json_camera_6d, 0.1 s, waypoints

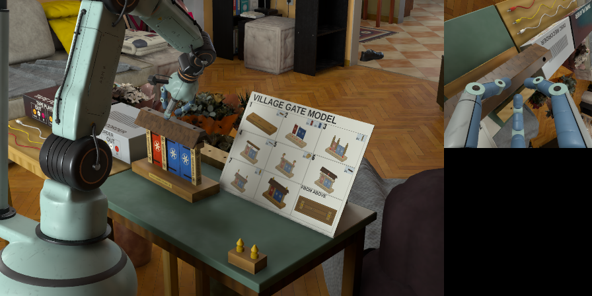R -148 -108 1798, -36 59 72, 31 -65 69, 27, tips 0 -22 146, 18 10 146, -19 11 146. Base. Camera 812, -1 -92 -38
{"arm": {"position": [-0.148, -0.108, 1.798], "rotation": [-0.879, -0.475, -0.050, 0.313, -0.651, 0.691], "gripper": 0.027, "thumb": [0.000, -0.022, 0.146], "index": [0.018, 0.010, 0.146], "middle": [-0.019, 0.011, 0.146]}, "base": [0.000, 0.000, 0.000]}

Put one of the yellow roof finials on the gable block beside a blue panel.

{"arm": {"position": [-0.128, -0.104, 1.766], "rotation": [-0.879, -0.474, -0.053, 0.309, -0.649, 0.696], "gripper": 0.021, "thumb": [0.000, -0.020, 0.145], "index": [0.016, 0.009, 0.145], "middle": [-0.016, 0.009, 0.145]}, "base": [0.000, 0.000, 0.000]}
